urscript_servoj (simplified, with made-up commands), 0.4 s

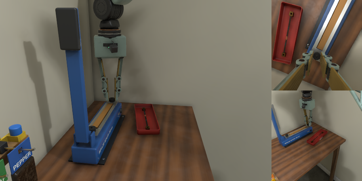R joints 22 55 76 -1 48 52, 906 -350 103, 0 -1 -100, 96 30 0, 24. Torso joints 160. Camera 692 451 400, 13 -94 -32, -99 -14 1
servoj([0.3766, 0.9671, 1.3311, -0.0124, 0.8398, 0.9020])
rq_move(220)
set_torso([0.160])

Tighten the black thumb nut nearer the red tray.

servoj([0.3781, 0.9635, 1.3397, -0.0068, 0.8273, 0.9141])
rq_move(197)
